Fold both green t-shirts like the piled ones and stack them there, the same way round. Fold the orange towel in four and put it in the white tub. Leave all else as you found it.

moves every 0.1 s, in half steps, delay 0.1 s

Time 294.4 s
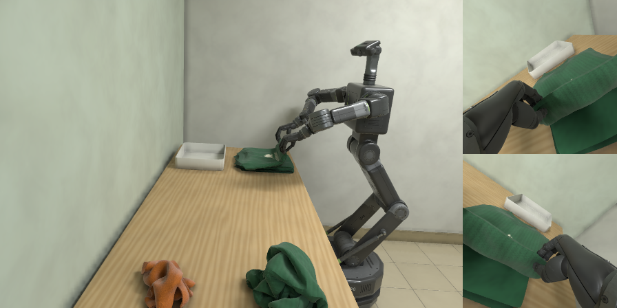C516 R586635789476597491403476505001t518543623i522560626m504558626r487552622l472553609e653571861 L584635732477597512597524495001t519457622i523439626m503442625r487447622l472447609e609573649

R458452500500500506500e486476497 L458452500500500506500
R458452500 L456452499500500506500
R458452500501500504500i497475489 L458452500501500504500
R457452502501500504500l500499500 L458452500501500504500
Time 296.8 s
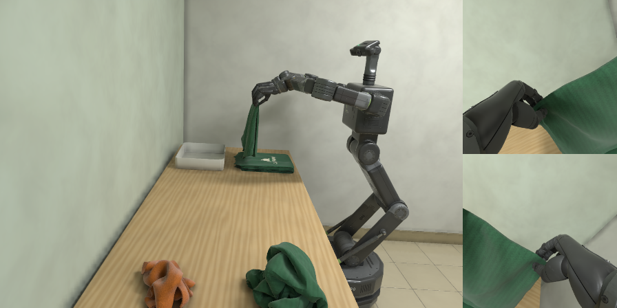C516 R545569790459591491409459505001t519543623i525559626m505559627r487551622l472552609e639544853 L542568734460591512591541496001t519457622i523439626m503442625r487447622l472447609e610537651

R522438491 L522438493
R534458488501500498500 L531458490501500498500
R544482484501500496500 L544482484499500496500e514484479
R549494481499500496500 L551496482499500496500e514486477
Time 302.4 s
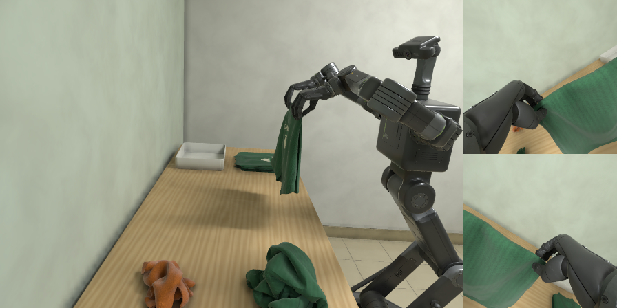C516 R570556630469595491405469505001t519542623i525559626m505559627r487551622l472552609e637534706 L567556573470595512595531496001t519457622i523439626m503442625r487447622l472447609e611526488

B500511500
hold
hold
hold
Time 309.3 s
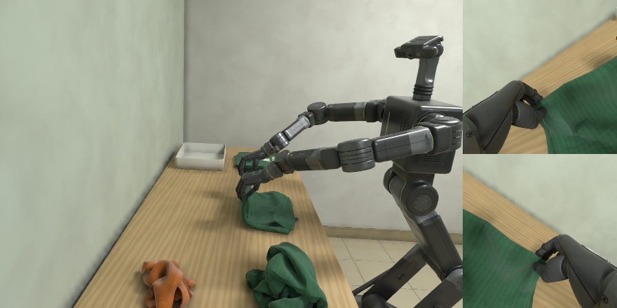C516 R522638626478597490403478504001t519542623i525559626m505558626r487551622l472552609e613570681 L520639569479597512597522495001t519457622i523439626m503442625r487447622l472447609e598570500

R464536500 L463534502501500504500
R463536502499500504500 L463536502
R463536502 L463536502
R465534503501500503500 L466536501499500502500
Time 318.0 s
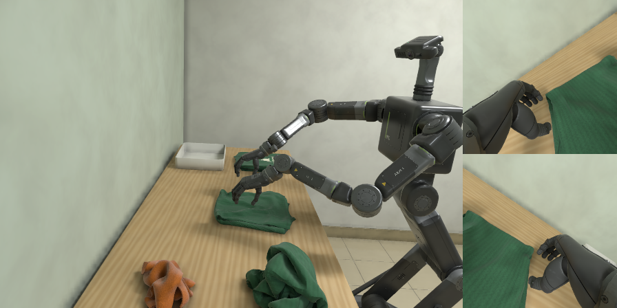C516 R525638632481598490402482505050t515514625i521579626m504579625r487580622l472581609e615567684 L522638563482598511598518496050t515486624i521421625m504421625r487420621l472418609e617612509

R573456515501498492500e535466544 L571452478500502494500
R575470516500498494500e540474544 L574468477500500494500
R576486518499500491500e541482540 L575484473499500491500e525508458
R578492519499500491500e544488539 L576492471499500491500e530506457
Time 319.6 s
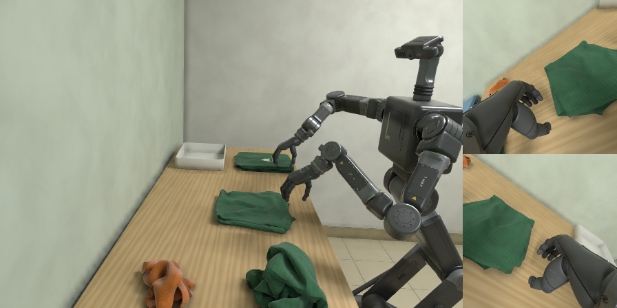C516 R570627643495599490400496505050t515514625i521580626m504579625r487580622l472581609e643558708 L566627548497599511600504495050t515486624i521421625m504421625r487420621l472418609e634617486

R500498500 L498500499
hold
hold
hold
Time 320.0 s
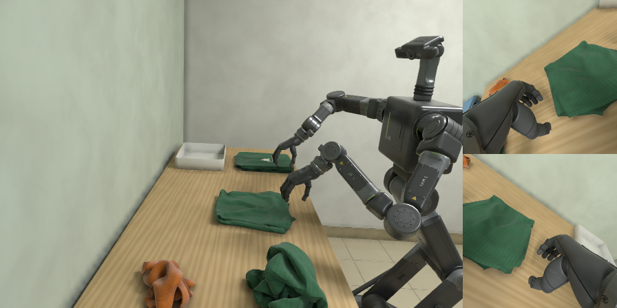C516 R570627644495599490400496505050t515514625i521580626m504579625r487580622l472581609e643558708 L565627548497599511600504495050t515486624i521421625m504421625r487420621l472418609e634617486

hold
Le491482482
Le480458459
R501498498 Le474440446
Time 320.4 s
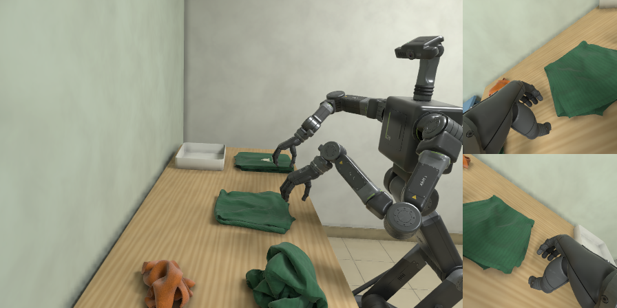C516 R570627644495599490400496505050t515514625i521580626m504579625r487580622l472581609e643558708 L565627549497599511600504495050t515486624i521421625m504421625r487420621l472418609e634616485

Le475434451
Le475432455
Le475432462
Le475434468
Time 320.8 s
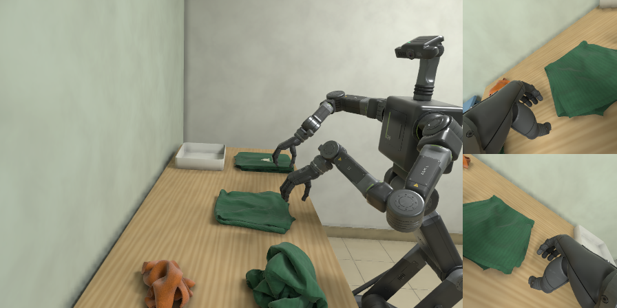C516 R570627643495599490400496505050t515514625i521580626m504579625r487580622l472581609e643558708 L565627548497599510600504495050t515486624i521421625m504421625r487420621l472418609e628602475

Le478434473
Le478434478
Le479434482
Le479436486
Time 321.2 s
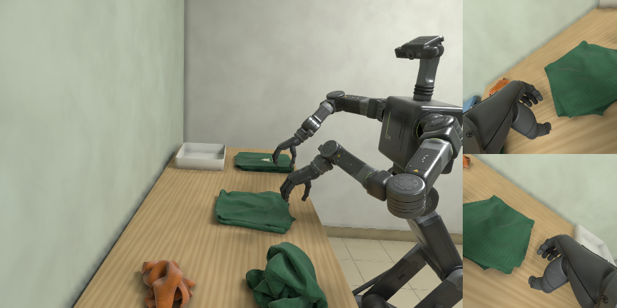C516 R570627643495599490400496505050t515514625i521580626m504579625r487580622l472581609e643558708 L565627548497599511600504495050t515486624i521421625m504421625r487420621l472418609e623588469

Le480434491
Le483440494
Le481436500
Le483438500
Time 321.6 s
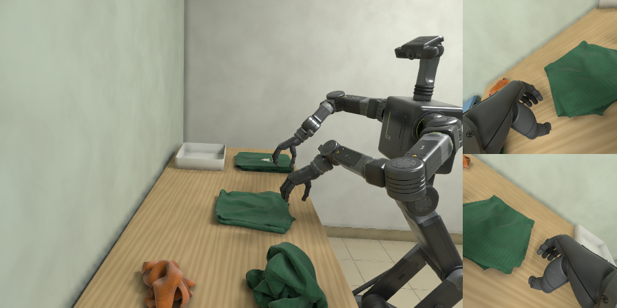C516 R570627643495599490400496505050t515514625i521580626m504579625r487580622l472581609e643558708 L565627549497599511600504495050t515486624i521421625m504421625r487420621l472418609e619575467

L501498498
L503498499
Le497492503
hold
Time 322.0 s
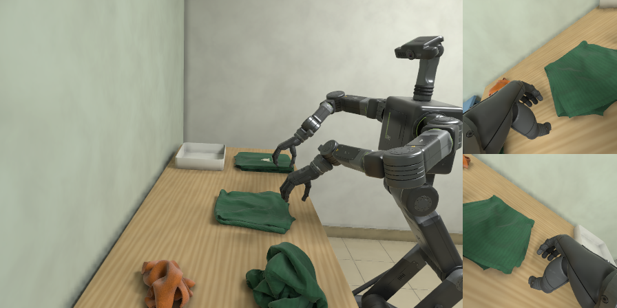C516 R570627643495599490400496505050t515514625i521580626m504579625r487580622l472581609e643558708 L565627548497599511600504495050t515486624i521421625m504421625r487420621l472418609e617567467

hold
R501502496t500501500i500499500m500499500r500499500 L503502503t500499500i500501500m500501500r500501500l500501500
R505524479501500503500 L506524519499500502500
R508548460503500503500r500498500l501499500e463522479 L508548537498498506500r500502500l500502500
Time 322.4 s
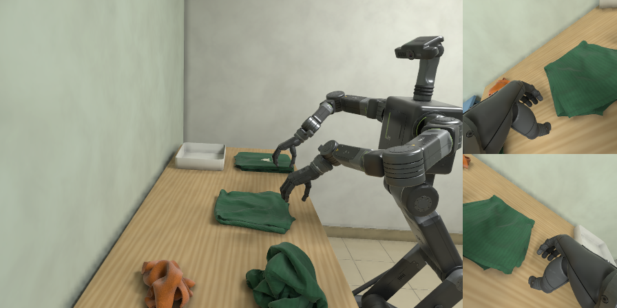C516 R570628643495599490400496505049t515515624i521579626m504579625r487579622l472581609e643558708 L565627549497599511600504495049t515486624i521421625m504421625r487421621l472419609e616566467

R506560451504500506500t500505500i500497500m500499500e453528471 L511562546497500508500t501494500i500502500m500501500r500501500
R505562451504500508500t500502500m500498500r500498500l500498500 L511562546497500508500t500498500m500502500r500502500l501502500
R506562451504500508500t500504500i500497500 L511562546497500508500t501495500i500503500
R508558454t500499500i500499500 L510558544497500508500t500501500i500501500
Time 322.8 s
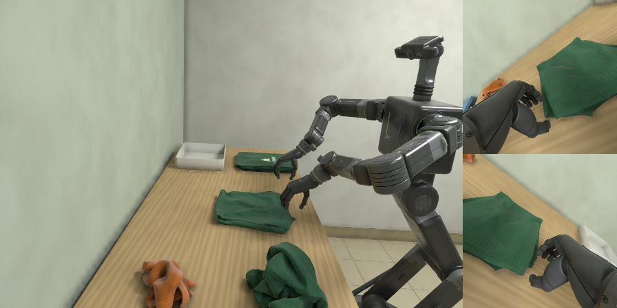C516 R571641633491599492400492505044t515518625i521577626m504577625r487578622l472580609e634564703 L567641558492599509600508495044t515482625i521423625m504423625r487422621l472421609e612575475

R505550468501500503500 L507552530
R500544483501500503500t500499500 L502544513
R496540492 L498538506e497516514
R498538495 L498536506
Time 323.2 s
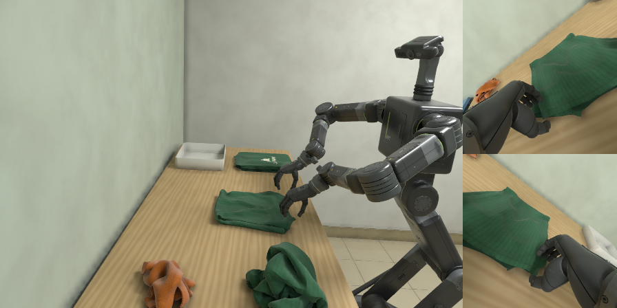C516 R571652627489599494401489505044t515517625i521576626m504576625r487577622l472579609e628573697 L568651564490599508599511495044t515483625i521424625m504424625r488423621l473421609e610584483

R501530498 L499530504
R501520498e496506494 L500522500
R503516499 L501516498
R502514501 L503516499
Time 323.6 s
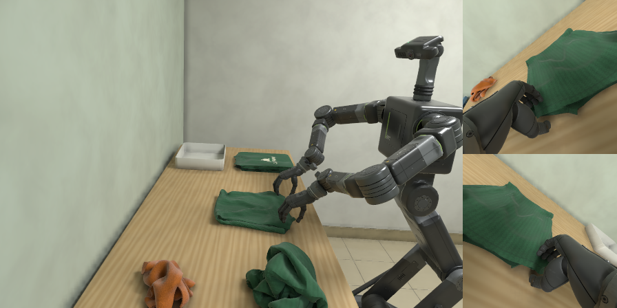C516 R570657627489599493401490505044t515517625i521576626m504576625r487577622l472579609e627577695 L567657565490599508599511495044t515483625i521424625m504424625r488423621l473421609e610587485

R503516499 L503518499
R501514498 L501516498
L501508498
R502502501
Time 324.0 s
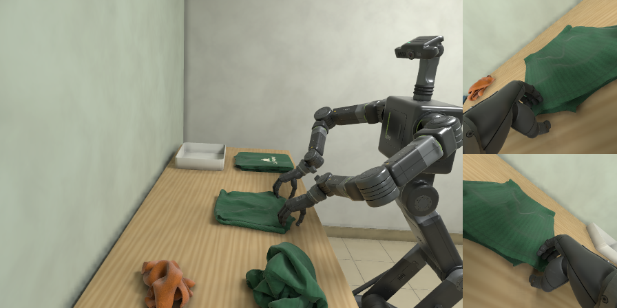C516 R570661627489599494401489505044t515517625i521576626m504576625r487577622l472579609e627579694 L567661564490599508599511495044t515483625i521424625m504424625r488423621l473421609e610589486

hold
Rt500502500i500498500m500499500r500495500l500495500 Lt500498500i500501500m500501500r500505500l500505500
Rt500508499i500495499m500498499r500493500l500493500 Lt501491498i500505499m500503499r500506500l500506500
Rt500502500i500498500m500499500r500496500l500496500 Lt500497500i500502500m500501500r500504500l500504500
Rt500508499i500495499m500497500r500496500l500496500 Lt500491498i500505499m500503499r500504500l500504500
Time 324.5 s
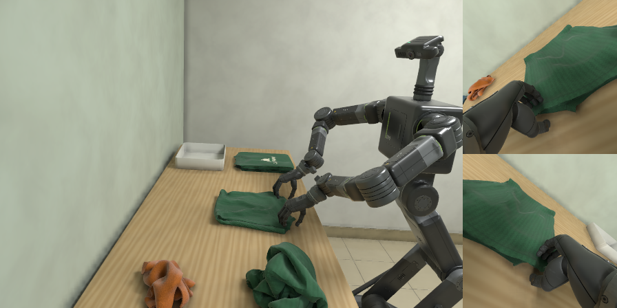C516 R570661627489599494401489505038t515521624i521573625m504575625r487572622l472574609e627579694 L567662564490599508599511495037t516478624i521427625m504425625r488428621l473426609e610589486

Rt500500501i500498500m500499500r500500499l501500500 Lt499501501i500501501m500501501r500501500l500501500
Rt500502500r500498500l501498500 Lt500497500i500502500m500501500r500503500l500503500
Rt501510498i500494499m500497499r500497500l500497500 Lt501489498i500506499m500504499r500502500l500503500
R503498499t500502499i501500500m500500501r500500501l500499500 Lt501500500i500501500m500501500r500499500l499500500
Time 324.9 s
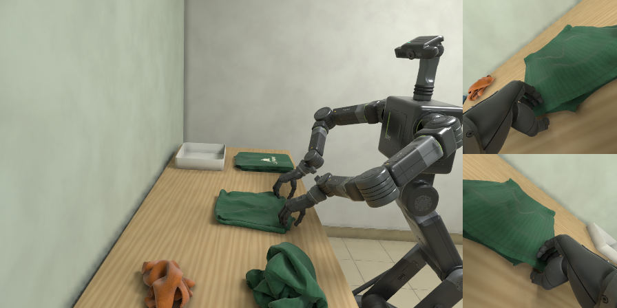C516 R570661627489599494401489505033t515524624i521570625m504574625r487570621l473572609e627579694 L567662564490599508599511495033t515476624i521429625m504427625r488430621l473428609e610589486

Rt500508499i500497500m500498500r500498500l500498500 Lt500493499i500505500m500503500r500503500l500503500
Rt499496501i500501501r500500499l500500499 Lt499505502i500499501m500500501r500501500l500499500
Rt500498501m500499500r500498500l500498500 Lt499500500i500501500r500503500l500502500
Rt501507498i500495499m500496499r500496500l500497500 Lt500492498i500505499m500503499r500503500l500504500
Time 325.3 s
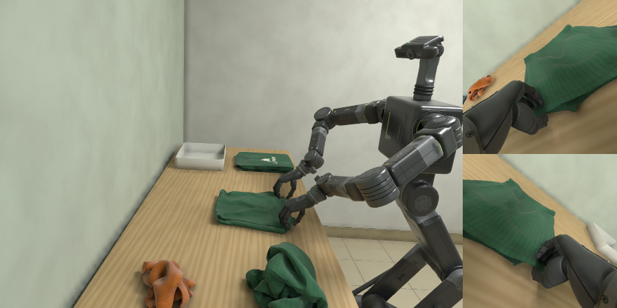C516 R570661627489599494401489505026t515529624i521568625m504572625r487568621l473570609e627579694 L567661564490599508599511495026t515471624i521432625m504429625r488432621l472430609e610589486

Rt500500501i500498500m500498500r500499500l500498500 Lt500499500i500503500m500505500r500502500l500502500
Ri500498500m500496500r500499500l500499500 Lt500501501
Rm500496501 Lt500503501m500499500r500502500l500502500
Rt500499500m500499500r500499500 Lt501493498i500504499m500501499r500504500l500504500
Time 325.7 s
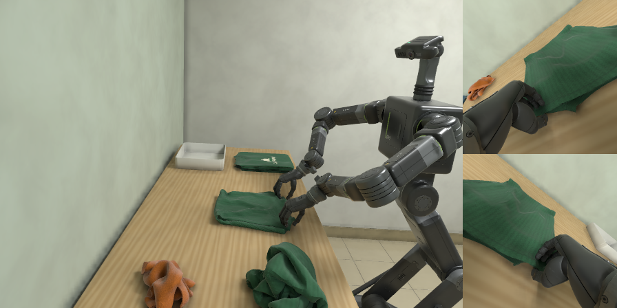C516 R570662627489599494401489505024t515529625i521566625m504569625r487567622l472568609e627579694 L567662564490599508599511495021t515470624i521435625m504433625r488435621l472432609e610589486

Rt501511497i500495499m500499499r500495500l500496500 Lt500498500i500502500m500504500r500502500l500502500
Rt500503500i500498500m500498500r500498500l500498500 Lt500494499i500504499m500503500r500503500l500503500
Rt500504499m500499500r500496500l500496500 Lt501486496i500508498m500505499r500502500l500502500
Rt501510497i500495499m500496500l500497500 Lt500502501i500500501m500502500r500499500l500499500
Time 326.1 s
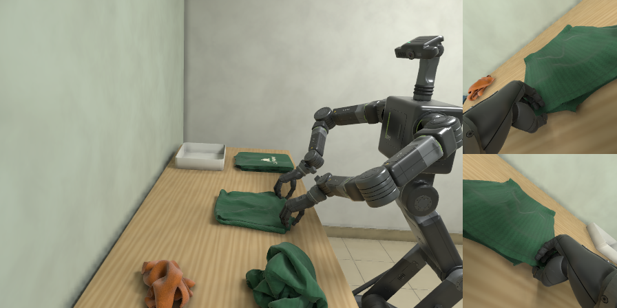C516 R570662627489599494401489505016t516534624i521563625m504566625r487563622l472566609e627579694 L567661564490599508599511495014t515466623i521438625m504436625r488438621l472436609e610589486

Rt502521492i499489496m500494498r500496500l500496500 Lt500498500i500502500m500502500r500503500l500503500
Rt501517494i499490497 Lt500502501m500501500r500504500l500504500
Rt502518492i499489496m500493498l500498500 Lt501491497i500506498m500504499r500505500l500505500
Rr500498500 Lt501487495i499508497m500505498r500503500
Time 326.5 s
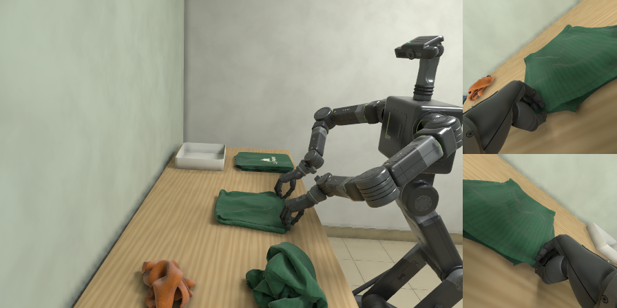C516 R570661627489599494401489505001t516544620i520559624m504561624r487560622l472562609e627579694 L567662564490599508599511495008t516462623i521441625m504438625r488440622l472438609e610589486

Rt502514493l500498500 Lt499506502i500497501m500499501r500498500l500498500
Rt502512495i500489496r500498500 Lt499504502i500498501m500498501r500501500l500501500
Rt501509497i500490497r500498500l500498500 Lt500498500i500502500m500499501
Rt501506498i500491498m500499500 Lt500505502i500498501m500501501r500498500l500498500
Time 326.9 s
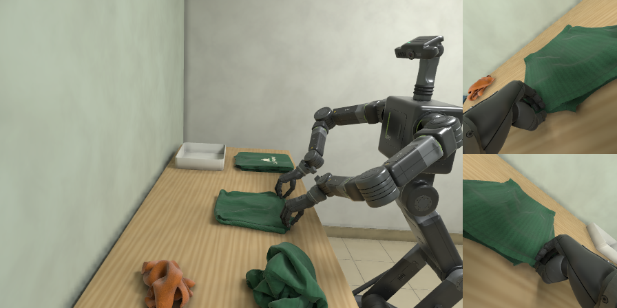C516 R570661627489599494401489505000t516546620i520560624m504559623r487558622l472560609e627579694 L567662564490599508599511495006t515461623i521442625m504439625r488442622l472440609e610589486

Rt502513494i500486496m500497499r500498500l500498500 Lt500503501i500498500m500499500r500501500l501501500
Rt502514493m500496499 Lt500495498i500502499m500502499r500502500l500502500
Rt502514494r500498500 Lt502483494i500509497m500505498
Rt502512495l501499500 Lt502479492i500511497m500506498l500502500
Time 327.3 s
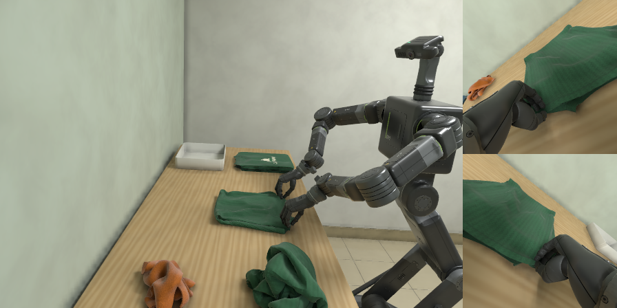C516 R570661627489599494401489505000t516547620i522559625m504558623r487556622l472558609e627579694 L567662564490599508599511495002t515459622i521443624m504440624r488444622l472442609e610589486

Rt502510496i499488496 Lt502485493
Rt501508497i499489496m500497500r500499500l500498500 Lt502489495r500501500l500501500
Rt503517491i498484493m500495498 Lt500509504i499499501m500498502r500502500l500502500
Rt504525486i498479491m501492497r500498500 Lt500507504i499503501m500501502r500505500l500505500
Rt504526485 Lt500505504r500505500l500505500
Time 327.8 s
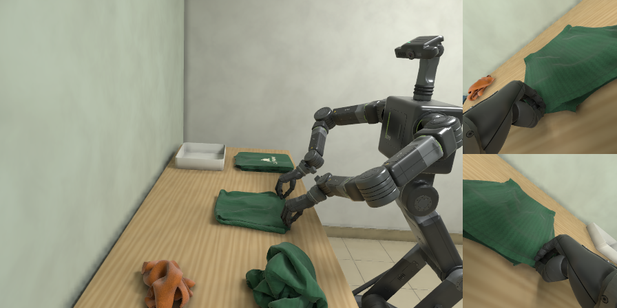C516 R570661627489599494401489505000t515547621i521559626m504557624r487555622l472556609e627579694 L567661564490599508599511495000t515453621i522444625m504444624r488446622l472444609e610589486

Ri499478491 Lt500499502i500505500m500504501r500505500l500505500
Rt505520488m500492497l500499500 Lt500496500i500506499m500505500r500504500l501504500
Rr500499500 Lt500494500i500507499m500505500r500503500
Rt505521487i498481491m500491496l500498500 Lm500506499
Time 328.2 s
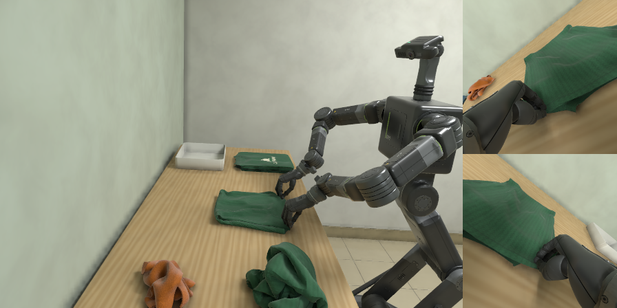C516 R570661627489599494401489505000t515553619i522555625m504556624r487553622l472555609e627579694 L567661564490599508599511495000t515458625i521447626m504447626r487451622l472449609e610589486

Ri498481491r500498500 Lm500504500l500501500
Rm501493497 Lt502480493i499512496m500506498
Ri500480491 Lt504465484i498518491m501509495
Rt502491506i502496500m501498502r500495500l501495500 Lt506456476i497524488m501512493
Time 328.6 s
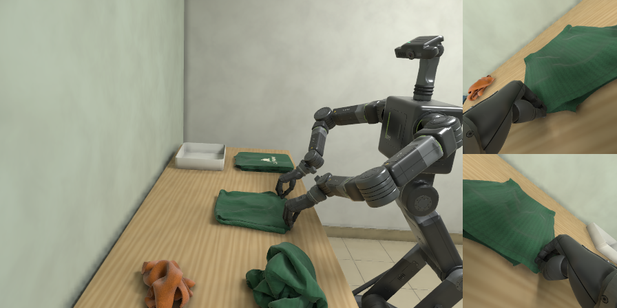C516 R570662627489599494401489505000t513553618i519556625m503554623r487552622l472554609e627579694 L567661564490599508599511495000t514458626i521450626m504451626r487453622l473451609e610589486

Li496524488
Ri499495500m500497501
Rt501496503i499492499m500494500 Lt507462478
R500494500t501497502i500491498m500494499 L500496500
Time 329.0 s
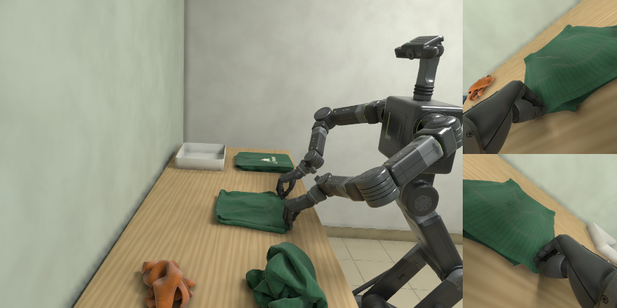C516 R570662627489599494401489505000t514550622i521557627m504553626r487547622l473549609e627579694 L567661564490599508599511495000t513452624i522450626m505450626r487453622l472451609e610589486

R500490500t501501500i499491497m500497498 L500490500
R500490500t503516493i498483494m501493496 L500490500
Rt505529484i497477490m501489494
Rt506532481i496474488m501487493
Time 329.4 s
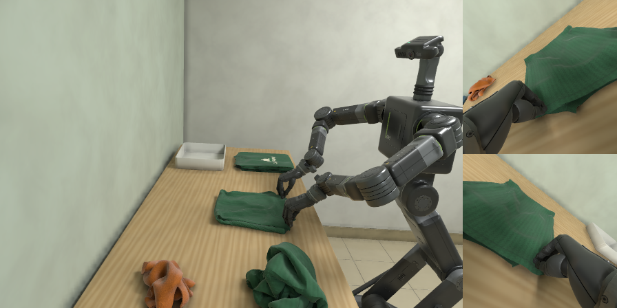C516 R570660627489599494401489505000t514550623i522555627m504551626r487547622l473549609e627578694 L567660565490599508599511495000t513452624i522450625m504450626r487453622l472451609e610589486

Rt506532481
hold
Ri496476488
hold
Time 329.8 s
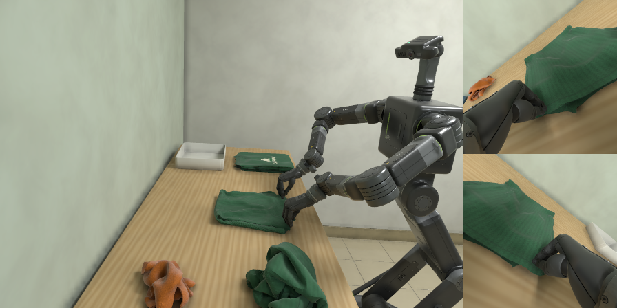C516 R570660627489599494401489505000t515551623i523552626m507551626r487547622l473549609e627578694 L567660565490599508599511495000t513452624i522450625m504450626r487453622l472451609e610589486

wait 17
R500490500 L500492500
R498484499t504525486i497480491m498489494r500501500l500501500 L496484499t506468483i497519490m500510494l500499500
R496480499499500502500t502505496i498492496m498498497r500507500l499507500 L494480500499500502500t503489494i498506497m500502497r500495500l499495500
R496482499t501493501i499498499m499500498r500506500l500505500 L494480500t502501500i499502499m500501499r500497500l500497500
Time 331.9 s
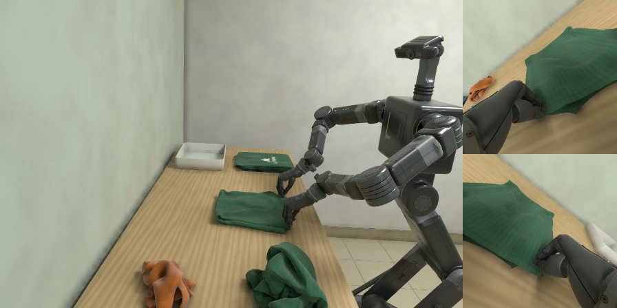C516 R570659627489599494401489505000t515551623i522553626m506551626r487547622l473549609e627578694 L566659565490599508599511495000t513452624i522450625m504450626r487453622l472451609e610588485

R496482499501500503500t501484502i500505499m500508500r500510500l499512501 L496482501499500502500t502510501i500496500m501495500r500492500l500493500
R496482501t500489502i500500499m499502500r500503500l500503500 L494482498t501506500i500499500m500498500r500497500l501497500
R494486500t500484502i500505500m499508501r500506500l500506500 L492488497t501510499i501491501m500492500r500492500l500493500
R492494499t500494500i500502500m500502500r500502500l501501499 L490494499t501503500i500498500m500498500r500498500l500498500
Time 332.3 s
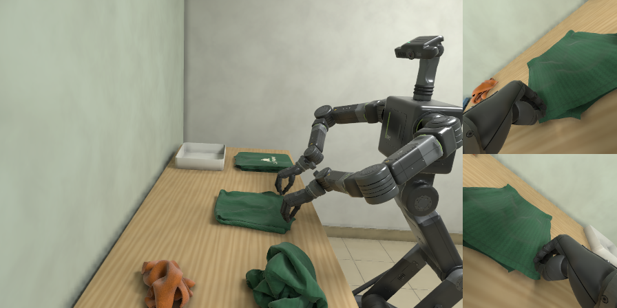C516 R569656627488599494401488505000t514542623i522556626m504556626r487556622l472559610e627576695 L565656565489599507599512495000t514458624i521447626m503447625r487447622l472445609e609586485

R490498499t500491500i500508500m500507500r500508500l500507500 L489496500t501507500i499495499m501494500r500494500l500494500
R492498499t500497501i499502500m500502500r500503500l500503500 L491496501t501502501i499499499m501498500r500497500l500497500
R492496499t501493501i499507500m500507500r500507500l500508500 L491496501t500508500i499493499m501492500r500492500l500493500
R491496501t501498501i499502500m500503500r500503500l500503500 L492498499t500502500i500498500m500498500r500498500l500497500
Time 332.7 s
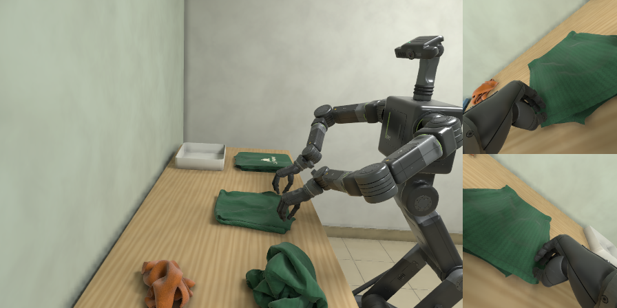C516 R566655627488599494401488505014t514532624i522561626m504561626r487561622l472563609e627576694 L562655565489599507599512495008t515465624i521442625m504442625r487441622l473440609e609586486

R489496500t501493500i500507499m500508499r500508500l500508500 L492498499t500507500i500493500m500493500r500494500l500493500
R490496499t500499500i500501500m500501500r500501500l500501500 L492498499t500502500i500498500m500498500r500498500l500497500
R490496499t500494500i500506500m500505500r500505500l500506500 L489496500t500507500i500493500m500493500r500493500l500493500
R492498499t500498500i500502500m500501500r500501500l500501500 L489496500t500502500i500498500m500499500r500498500l500498500
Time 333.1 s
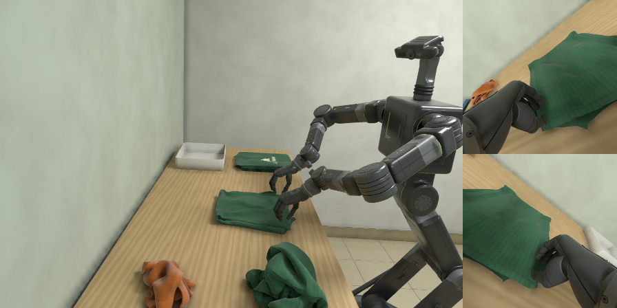C516 R564655627488599494401488505024t515527625i521566625m504567625r487567622l472569609e626576694 L560655565489599507599512495020t515470624i521436625m504436625r487436622l472433609e609586486

R492498499t500493500i500507500m500507500r500507500l500507500 L491498501t500507500i500493500m500494500r500493500l500494500
R492498499t500489500i500511500m500511500r500511500l500510500 L492500499t500510500i500490500m500490500r500490500l500490500e494494504
R494506500e493496495 L496506499t500512500i500488500m500488500r500488500l500488500
R497514501l500506500 L498516499
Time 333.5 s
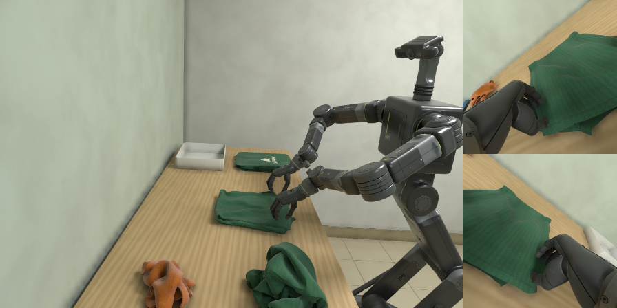C516 R562655627488599494401488505036t515521625i521573626m504573626r487573622l472575609e625576693 L558655565488599507599512495032t515477624i521429625m504430625r487429622l472427610e608585487

R500520500 L500520500
R503522499l500501500 L501522498
R503520499 L501520498
R503520499t500502500i500498500m500498500r500498500l500498500 L500520500t500498500i500502500m500502500r500502500l500502500
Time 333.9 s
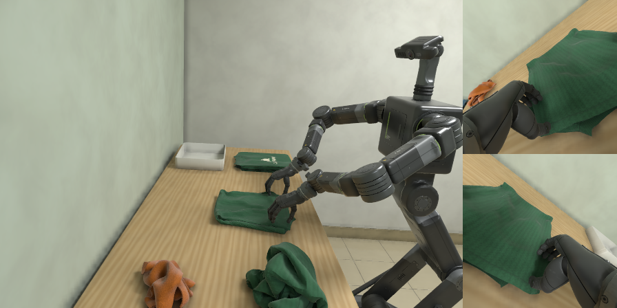C516 R561659628488599494401488505049t515515625i521579625m504579626r487579622l472581609e624577692 L557659565489599507599512495049t515485624i521421625m504421625r487420622l472418609e608587488

R500512500t500507500i500497500r500494500l500494500 L500512500t501494500r500506500l500506500
R498502499t501514498i500494499m501497499 L498502499t501488499i500505500m500503500
R498498499t502524495i500488498m501494498r500495500l500495500 Lt502478496i500510499m500505499
R498498499t503532489i500482496m501490497r500496500l500496500 L496498499t503469491i500516497m500509498r500503500l500503500
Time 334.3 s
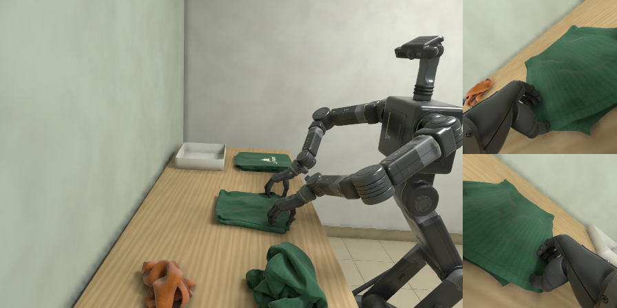C516 R561662628488599494401488505042t515520624i521576625m504577625r487575622l472577609e624579691 L557662565489599507599512495043t515481624i521423625m504423625r487425622l472423609e608589489

R498498499t502525491m500490498r500495500l500496500 Lt503471490i500517496m500511497r500505500l500504500
R498498499t501513495i500490498m500492499r500494500l500495500 L498498499t501483494m500509498r500506500l500506500
R498498499t500500502i500496500m500495500r500494500l501494500 L500498500t500495499i500508499r500507500l500507500
Rt499497503i500497500r500494500l501494500 L498498499t499498500m500504500r500506500l500506500
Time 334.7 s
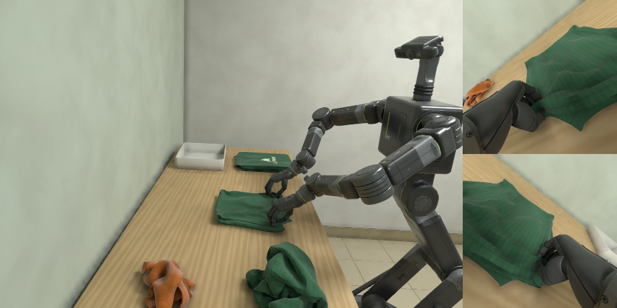C516 R560662628488599494401488505002t517548616i521562622m504567623r487569622l472572609e624579691 L556662565489599507599512495008t518456618i521434624m504432623r487430622l472428609e608588489

R498496499t499497503m500497501r500495500l500495500 L498498499t499498500i499506499m500504500l500504500
Ri499498500m500497501r500495500l500496500 L498498499t499495499i499508498m500505500r500504500l500503500
R498498499l500497500 L498498499t500494498l500503500
R498498499t500504499i500496500m500496500r500497499l500497500 L498498499t500490496i500509497m500505499
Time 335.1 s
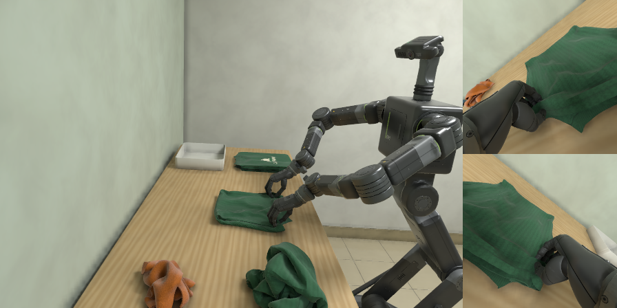C516 R559661628488599494401488505003t517544620i521560623m504564624r487563622l472565609e624579691 L555662565488599507599512495008t517458620i521436624m504435624r487436622l472434610e608588489

R498498499t501509497i500494499m500495499r500497499l500497500 L498500499t501482492i500513496m500507498r500502500l500502500
R498498499t501512495i500491497m500494498 L498500499t502479490i500515495m500508497
R498498499t502518492i499488496m500493498r500497500l500497500 L498498499t502477488i500517494m500508497l500501500
R497498501t502520489i499486494m500492497 L496498499t502477488i499518494m501509497r500502500l501502500
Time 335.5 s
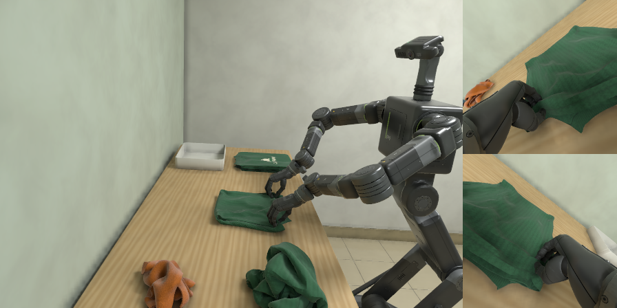C516 R559661628488599494401488505000t517545620i521559624m504561624r487560621l472562609e624579690 L555662565488599507599512495005t517457620i521437624m504437624r487438622l472436610e608588489

R497498501t503523488i499484494m500492497r500498500l500498500 Lt502477487i499519493
R496498499t503524487i500483494m500491497r500498500l500498500 L498500499t502476487m501510497r500502500l500502500
Ri500482493 L498498499i499520493r500502500l500502500
R498498499t504525486m501490496r500498500l500498500 L498498499i499520493
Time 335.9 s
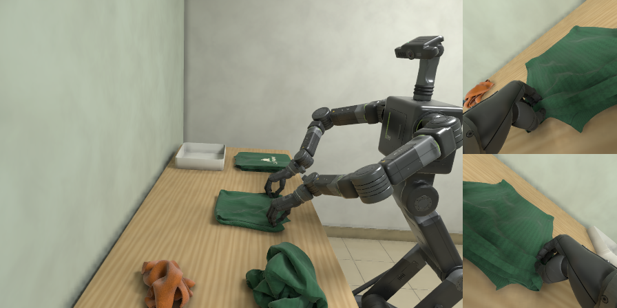C516 R558661628488599494401488505000t516546620i520559624m504559624r487557621l472559609e623579690 L554661565488599507599512495004t517456620i521437625m505438624r487440622l473439610e608588490

Ri499481492m501490496r500497500l500498500 Lt502475486m500510496r500502500
R500498500t503526485 L500500500t503474486i500521492m500510496l500501500
Ri499480492 Ll500501500
Rm500491496l500499500 Lm500510496r500501500
